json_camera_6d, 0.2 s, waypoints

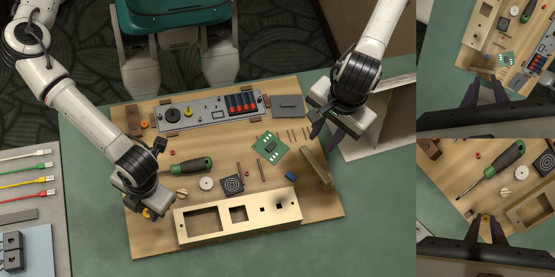R -136 166 1118, -3 45 89, 84 50 -22, 25. L 251 3 1076, -3 45 89, -72 -63 29, 34. Base. Camera 1904, 3 -45 -89
{"right": {"position": [-0.136, 0.166, 1.118], "rotation": [0.545, -0.741, 0.392, 0.838, 0.499, -0.222], "gripper": 0.025}, "left": {"position": [0.251, 0.003, 1.076], "rotation": [-0.695, 0.634, -0.340, -0.718, -0.632, 0.291], "gripper": 0.034}, "base": [0.000, 0.000, 0.000]}

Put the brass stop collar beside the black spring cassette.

{"right": {"position": [-0.135, 0.153, 1.101], "rotation": [0.545, -0.742, 0.391, 0.838, 0.494, -0.231], "gripper": 0.016}, "left": {"position": [0.251, 0.003, 1.076], "rotation": [-0.696, 0.633, -0.341, -0.718, -0.629, 0.298], "gripper": 0.034}, "base": [-0.001, 0.000, 0.000]}
